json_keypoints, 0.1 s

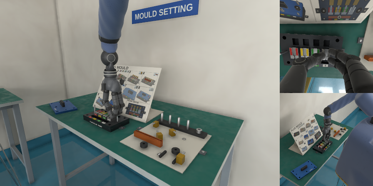R 650 -157 843, 0 0 -100, 30 -95 0, 6, tips 0 -13 176, 15 15 179, -15 15 178. Base. Camera 378 -854 1136, 51 82 -26, 85 -53 -1
{"arm": {"points": [650.3, -157.2, 962.5, 646.4, -144.9, 842.5, 654.2, -169.5, 842.5], "thumb": [0.0, -13.5, 176.5], "index": [15.2, 14.7, 178.5], "middle": [-15.2, 14.9, 178.2]}, "base": [0.0, 0.0, 0.000]}

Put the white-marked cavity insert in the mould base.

{"arm": {"points": [650.4, -157.1, 962.9, 645.3, -141.4, 842.9, 655.2, -172.4, 842.9], "thumb": [0.0, -19.1, 176.5], "index": [15.2, 17.1, 178.5], "middle": [-15.2, 17.0, 178.3]}}
